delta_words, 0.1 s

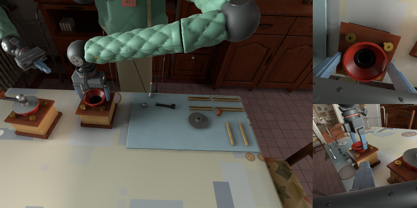R -458 531 650, 82 22 -53, -54 0 -84, 0. L -241 579 544, 0 100 0, -100 0 6, 103. Base. Camera 716, 2 75 66, 100 -3 0

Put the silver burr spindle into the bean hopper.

R right 0 open 1 L right 2 up 13 away 1 tipaway 0 B500500500
